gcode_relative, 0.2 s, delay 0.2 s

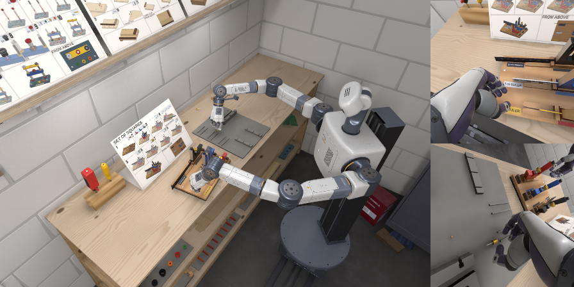R 585 -450 44, 12 -18 -98, 12 98 -16, 14, tips 18 27 107, 18 67 108, 7 43 74, -10 40 66, -22 39 60. L 735 -4 89, -26 -33 -91, -97 9 24, 18, tips 15 -31 124, 21 -64 125, 4 -63 125, -12 -64 122, -27 -66 110. Base. Camera 805 922 1253, -10 -71 -70, -99 15 -1

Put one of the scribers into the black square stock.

T1 G91 G1 X-1.3 Y-0.5 Z-0.1 A0.7 B-1.2 C-13.9 S13.8
T2 G91 G1 X0.0 Y0.0 Z0.0 A0.0 B0.0 C0.0 S18.3
